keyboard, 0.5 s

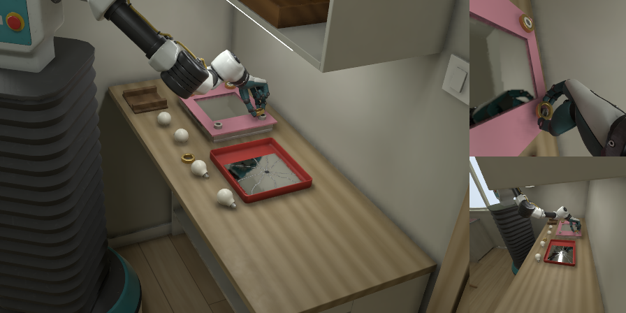R 129 965 1742, 38 91 -19, 44 0 90, 35, tips 15 21 124, 24 71 125, 6 71 125, -10 40 63, -21 39 57. Base. Camera 1033, 3 55 83, 100 -6 0

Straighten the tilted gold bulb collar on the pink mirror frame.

> d12 r6 s6 i8 j15 x15 ring 0 0 -3 little 0 0 -2
